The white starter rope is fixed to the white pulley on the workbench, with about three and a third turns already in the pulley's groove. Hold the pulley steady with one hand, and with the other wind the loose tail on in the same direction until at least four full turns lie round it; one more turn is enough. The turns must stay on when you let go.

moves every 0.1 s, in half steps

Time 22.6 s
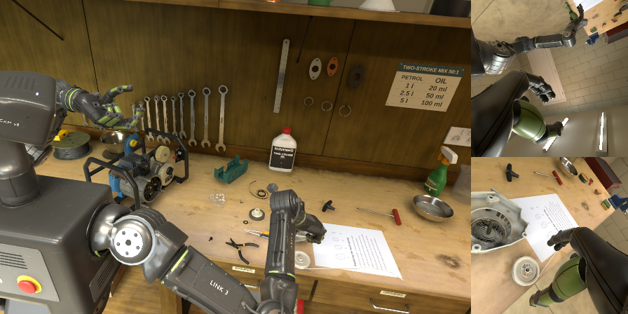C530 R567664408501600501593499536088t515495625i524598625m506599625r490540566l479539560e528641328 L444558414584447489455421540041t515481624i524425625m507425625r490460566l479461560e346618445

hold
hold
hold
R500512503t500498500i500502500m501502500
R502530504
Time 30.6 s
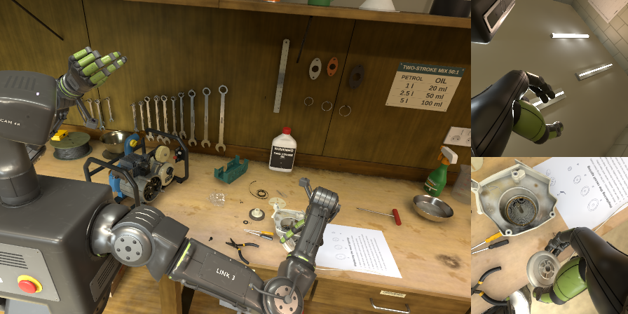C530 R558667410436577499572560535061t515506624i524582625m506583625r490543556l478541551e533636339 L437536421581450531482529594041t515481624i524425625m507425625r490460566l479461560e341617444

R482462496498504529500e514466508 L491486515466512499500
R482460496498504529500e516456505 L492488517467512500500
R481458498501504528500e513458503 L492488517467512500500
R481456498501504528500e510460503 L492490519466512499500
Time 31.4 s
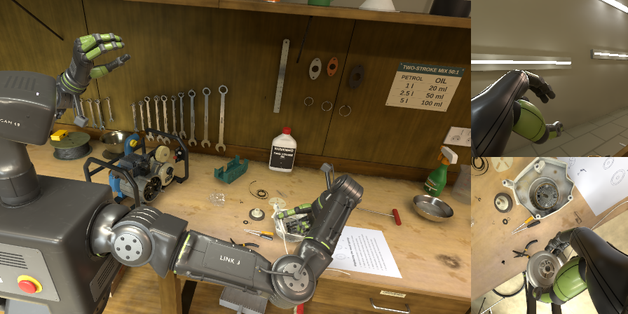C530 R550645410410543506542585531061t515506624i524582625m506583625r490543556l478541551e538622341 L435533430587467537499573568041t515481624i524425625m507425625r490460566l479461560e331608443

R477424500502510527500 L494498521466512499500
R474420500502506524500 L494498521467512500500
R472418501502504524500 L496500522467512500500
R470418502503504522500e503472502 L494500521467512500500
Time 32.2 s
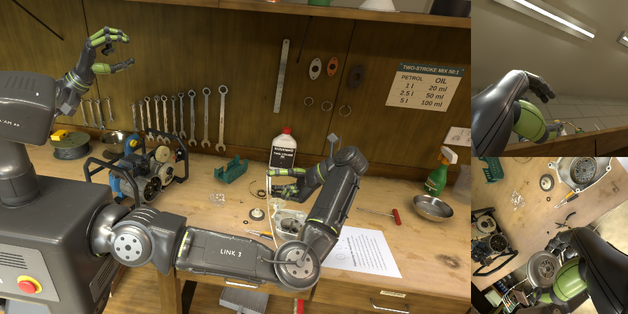C530 R535611414402514511517593534061t515506624i524582625m506583625r490543556l478541551e539614343 L435535441594485532509597521041t515481624i524425625m507425625r490460566l479461560e327605442

R433446527508494503500 L497508520466512501500
R432446528508494503500 L498508519466512501500
R433446527506494505500 L499510517467512500500
R433446527506494505500 L501512518467512500500
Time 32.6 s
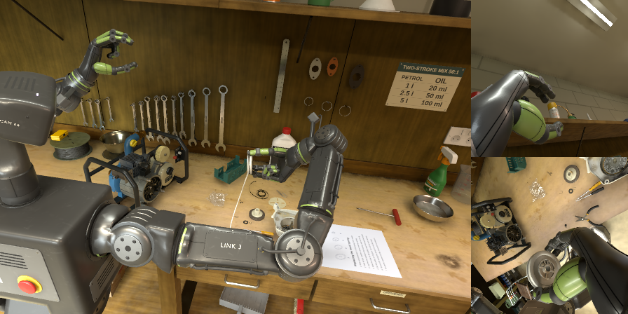C530 R522601420401511508513591538061t515506624i524582625m506583625r490543556l478541551e540607345 L435537445596492526509600498041t515481624i524425625m507425625r490460566l479461560e326604441

R435446528508494503500 L501514518466514501500
R433446527508494503500 L499514517466514501500e492492497
R433446527506494505500 L499516514469512501500e492492497
R433446527506494505500 L500516513469512501500
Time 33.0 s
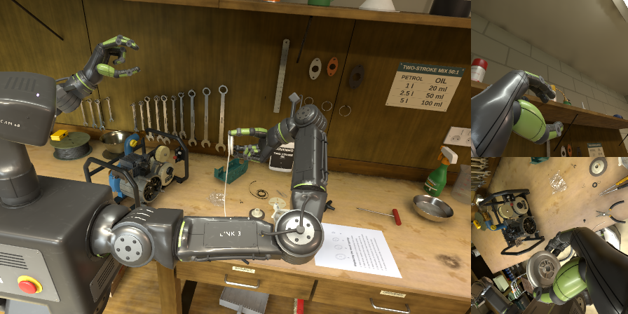C530 R507589426400508503509590543061t515506624i524582625m506583625r490543556l478541551e539597348 L436541449598498517507596472041t515481624i524425625m507425625r490460566l479461560e324604441

R432446528508494503500 L503518512466512501500
R433448527508494503500 L503520512466512501500
R433446527508494503500 L503520510468512503500
R433444527506494505500 L503520510468512503500
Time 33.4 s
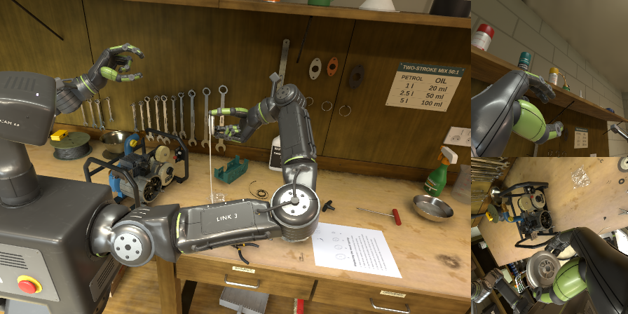C530 R491576434400505497503587549061t515506624i524582625m506583625r490543556l478541551e537585353 L437547452600502507502583445041t515481624i524425625m507425625r490460566l479461560e324603440

R433444527506494505500 L502520507468514503500
R433446527508494503500 L502522507466514504500e486486495
R438450525506496502500e482464536 L502524504466512504500e489484494
R442454523505496504500e485478542 L502524504468512503500e492490497
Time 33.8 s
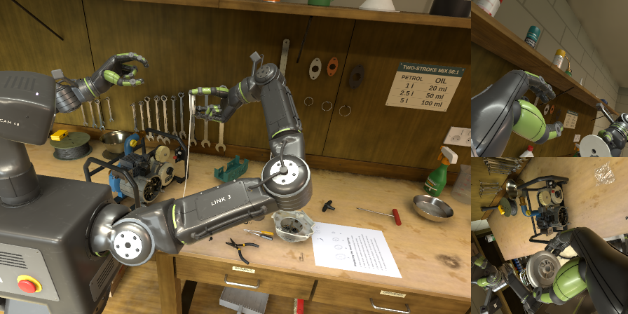C530 R477564440400503493499585553061t515506624i524582625m506583625r490543556l478541551e532575361 L438552454600505496494566425041t515481624i524425625m507425625r490460566l479461560e322601439

R448458521505496504500e488486541 L503524502468512503500
R454460517506496502500e488490541 L504524501466512504500
R458466515506496502500e489494537 L504526498468514505500
R465472513503496502500e487494533 L502526497468514505500
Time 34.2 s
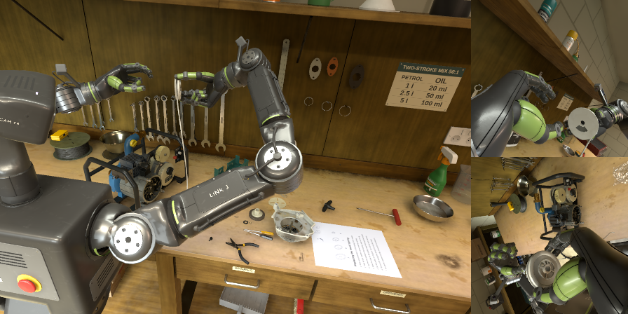C530 R468557444401502490496583555061t515506624i524582625m506583625r490543556l478541551e530572370 L440557454599504486486548413041t515481624i524425625m507425625r490460566l479461560e320599439

R470476509e489496530 L502524494468512505500
R474480508502498501500e492500527 L501526493468512505500
R479482504503498502500e494500521 L500526490468514505500
R485488503e495502514 L503526490468514505500
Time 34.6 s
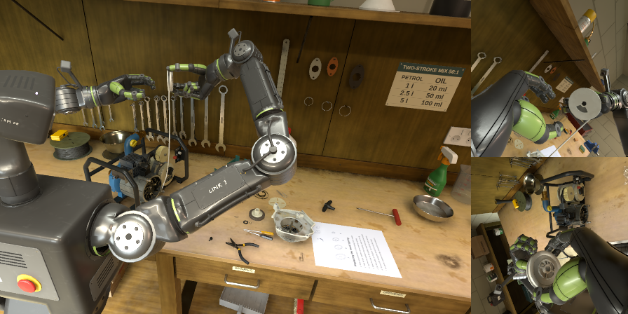C530 R462552446401501487493582556061t515506624i524582625m506583625r490543556l478541551e528572375 L441564453597503475475524406041t515481624i524425625m507425625r490460566l479461560e317596437

L502522491472512506500
L499518492478510506500
L499512492484508505500
L499510492488504503500
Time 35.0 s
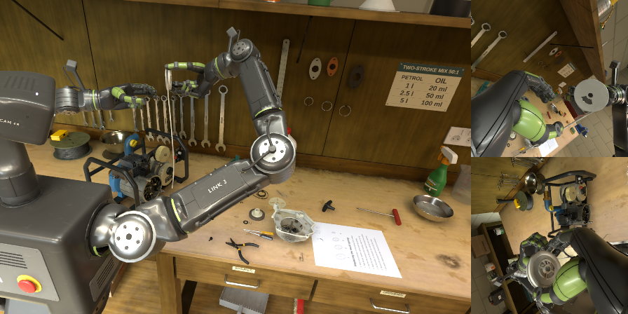C530 R461551447401500487493582557061t515506624i524582625m506583625r490543556l478541551e527572376 L441568451594500466466504406041t515481624i524425625m507425625r490460566l479461560e316592435

L498504496494502501500
hold
L497498498
hold
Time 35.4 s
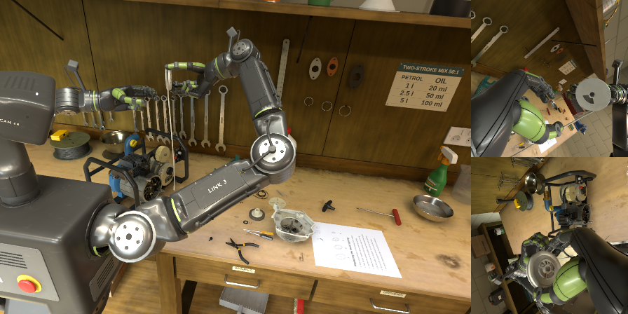C530 R461551447401500487493582557061t515506624i524582625m506583625r490543556l478541551e527572376 L442570451594500465465500406041t515481624i524425625m507425625r490460566l479461560e316592435

R495496496
hold
hold
R497498498
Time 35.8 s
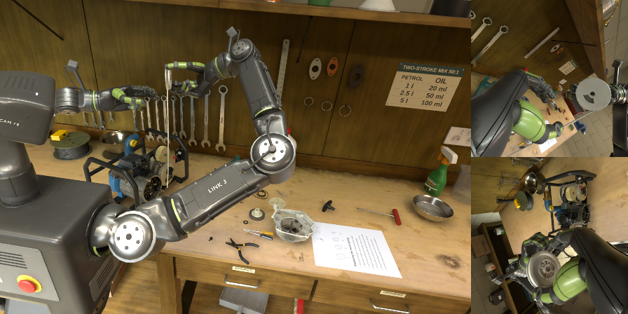C530 R461551447401500487493582557061t515506624i524582625m506583625r490543556l478541551e527572376 L441569451594500465465500406041t515481624i524425625m507425625r490460566l479461560e316592435

hold
hold
hold
hold
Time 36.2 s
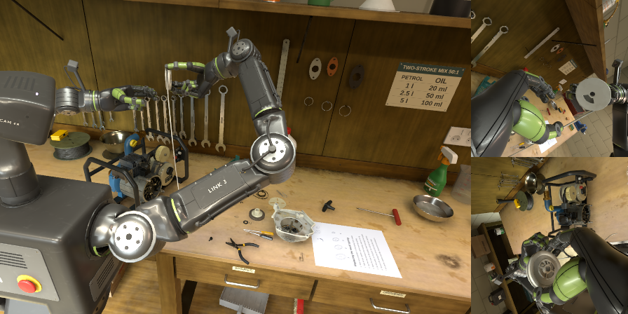C530 R461551447401500487493582557061t515506624i524582625m506583625r490543556l478541551e527572376 L442570451594500465465500406041t515481624i524425625m507425625r490460566l479461560e316592435

hold
hold
hold
hold
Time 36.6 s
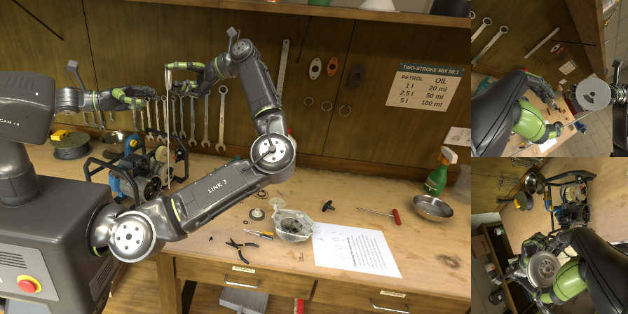C530 R461551447401500487493582557061t515506624i524582625m506583625r490543556l478541551e527572376 L442570451594500465465500406041t515481624i524425625m507425625r490460566l479461560e316592435

hold
hold
hold
hold
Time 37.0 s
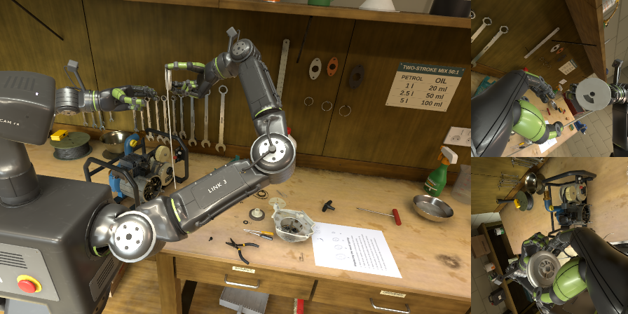C530 R461551447401500487493582557061t515506624i524582625m506583625r490543556l478541551e527572376 L442570451594500465465500406041t515481624i524425625m507425625r490460566l479461560e316592435

hold
hold
hold
hold
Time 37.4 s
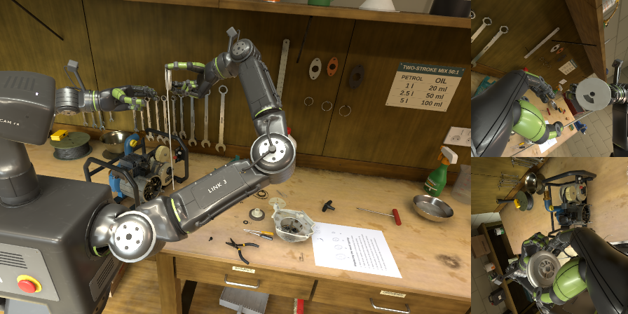C530 R461551447401500487493582557061t515506624i524582625m506583625r490543556l478541551e527572376 L442570451594500465465500406041t515481624i524425625m507425625r490460566l479461560e316592435

hold
hold
hold
hold
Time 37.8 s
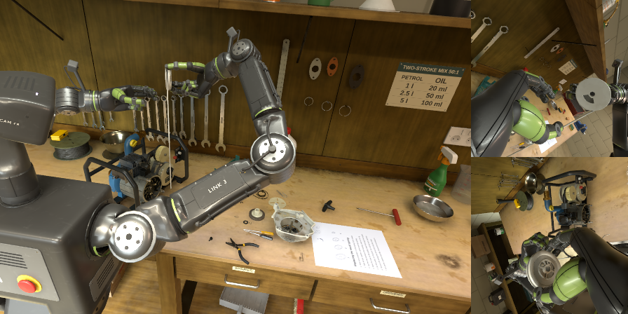C530 R461551447401500487493582557061t515506624i524582625m506583625r490543556l478541551e527572376 L442570451594500465465500406041t515481624i524425625m507425625r490460566l479461560e316592435

hold
hold
hold
hold
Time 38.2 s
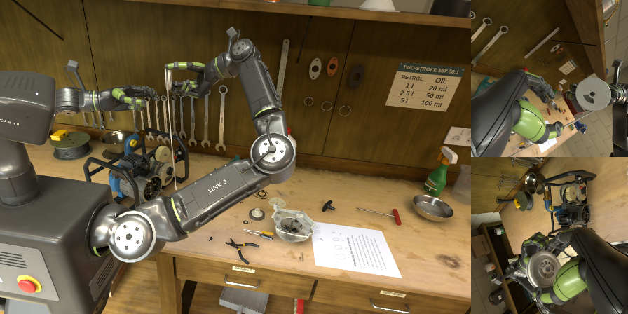C530 R461551447401500487493582557061t515506624i524582625m506583625r490543556l478541551e527572376 L442570451594500465465500406041t515481624i524425625m507425625r490460566l479461560e316592435

hold
hold
hold
hold
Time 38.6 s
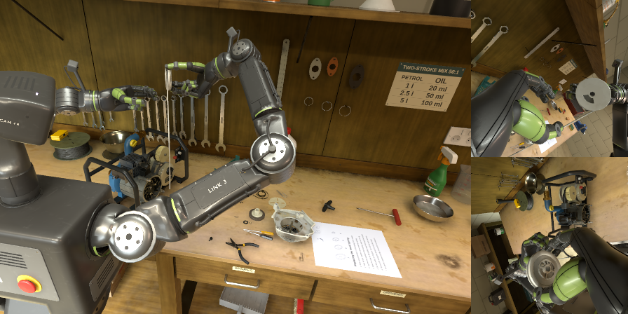C530 R461551447401500487493582557061t515506624i524582625m506583625r490543556l478541551e527572376 L442570451594500465465500406041t515481624i524425625m507425625r490460566l479461560e316592435

hold
hold
hold
hold
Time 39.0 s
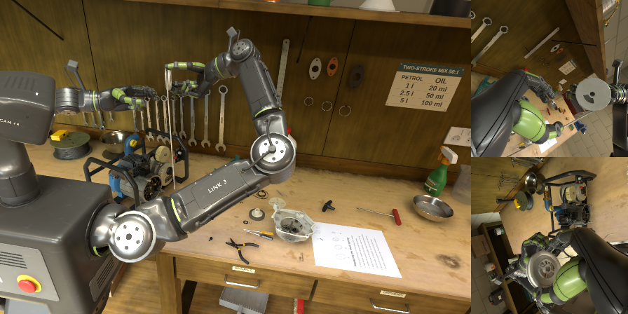C530 R461551447401500487493582557061t515506624i524582625m506583625r490543556l478541551e527572376 L442570451594500465465500406041t515481624i524425625m507425625r490460566l479461560e316592435

hold
hold
hold
hold
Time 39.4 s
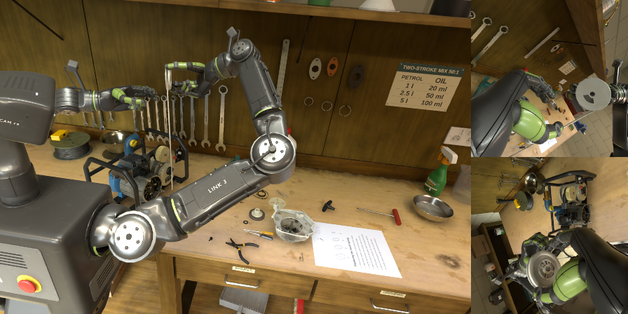C530 R461551447401500487493582557061t515506624i524582625m506583625r490543556l478541551e527572376 L442570451594500465465500406041t515481624i524425625m507425625r490460566l479461560e316592435

hold
hold
hold
hold
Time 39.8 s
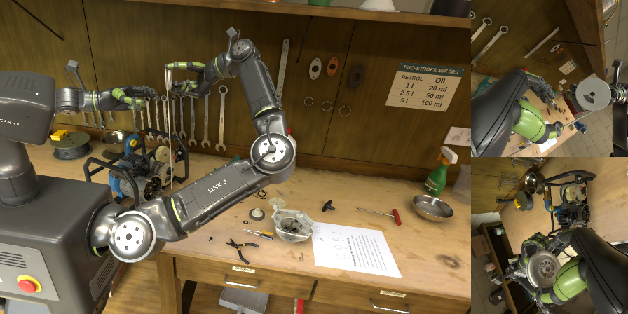C530 R461551447401500487493582557061t515506624i524582625m506583625r490543556l478541551e527572376 L442570451594500465465500406041t515481624i524425625m507425625r490460566l479461560e316592435

hold
hold
hold
hold
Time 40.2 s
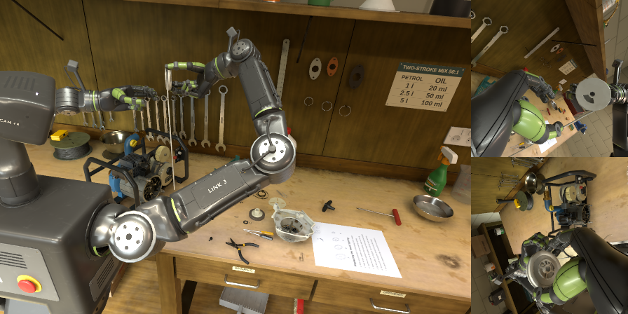C530 R461551447401500487493582557061t515506624i524582625m506583625r490543556l478541551e527572376 L442570451594500465465500406041t515481624i524425625m507425625r490460566l479461560e316592435

hold
L501516496t500499500
L502538497t500491499i500504499m499504499r500500499l500500498
L505560496t500496500i500502500m499501500r500499500l500500499
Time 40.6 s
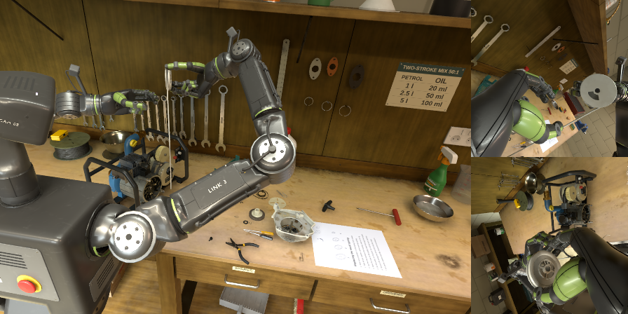C530 R461551447401500487493582557061t515506624i524582625m506583625r490543556l478541551e527572376 L442574450594500465465500406038t515479624i524426625m507426625r490460566l479461560e316596436

L507576498t501489498i499505499m500505499r500499498l500500498
L510582497t500500501i500500501m500500501r500500501l501500501
L510582497t500505501
L508582496e510574497
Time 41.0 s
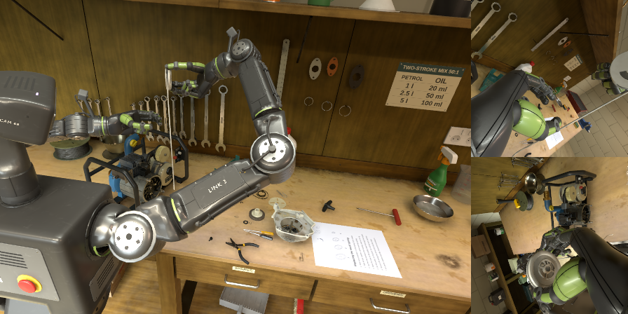C530 R461551447401500487493582557061t515506624i524582625m506583625r490543556l478541551e527572376 L445592450594500465465500406032t515475624i524428625m506428625r490460566l479461559e319614438

L508580496e508568493
L507566498
L504546498
L501522498
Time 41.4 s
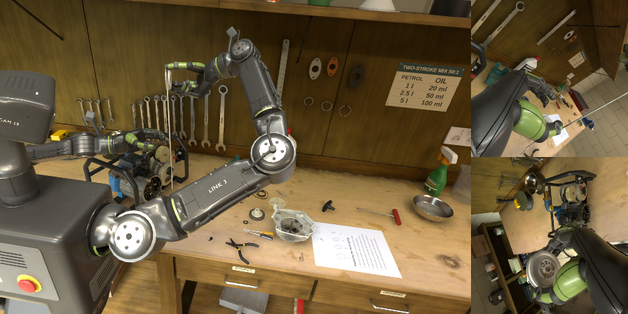C530 R461551447401500487493582557061t515506624i524582625m506583625r490543556l478541551e527572376 L447607450594500465465500406037t515479624i524428626m506427625r490460566l479461560e320627437

hold
L497498498
hold
hold
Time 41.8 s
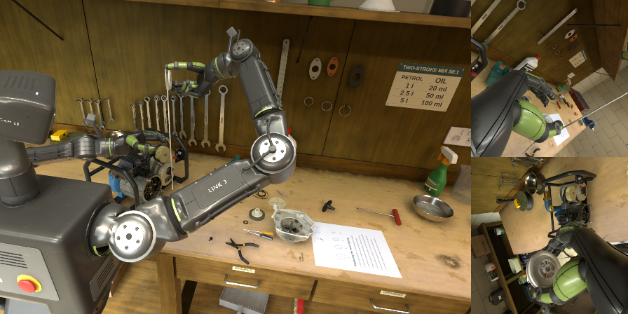C530 R461551447401500487493582557061t515506624i524582625m506583625r490543556l478541551e527572376 L447608450594500465465500406037t515479624i524428626m506427625r490460566l479461560e320627436

hold
hold
L503498490t500496500i500505500m500504500
L510498480t500490500i500506500m500511500
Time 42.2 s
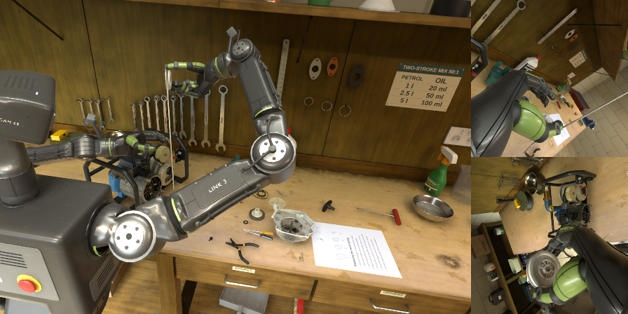C530 R461551447401500487493582557061t515506624i524582625m506583625r490543556l478541551e527571376 L447608450594500465465500406035t515478624i524429626m506428625r490460566l479461560e321628437

L519498469t500495500i500506500m500505500
L525498461t500496500i500506500m500505500
L531496463i500502500m500501500
L535496471t500492498i499504499m500505499r500500498l500500499
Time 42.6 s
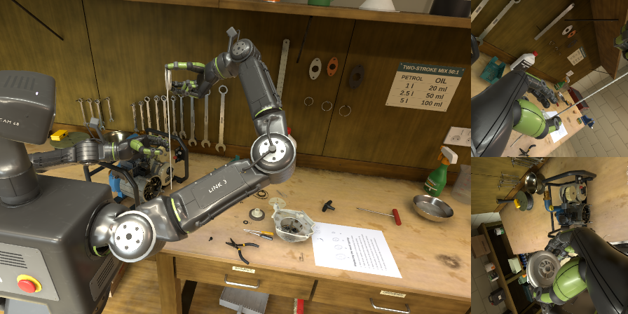C530 R461551447401500487493582557061t515506624i524582625m506583625r490543556l478541551e527572376 L453608443594500465465500406021t515472624i524436626m506436625r490460566l479461560e328633438

L530498481t500497500i500502500m500502500r500500499l499500500e539510508
L523498487t500494499i500505499m500503499l500500499e528504507
L511498493t500501501i501500500m500499500r500500501l500500501e515502504
Li500499500
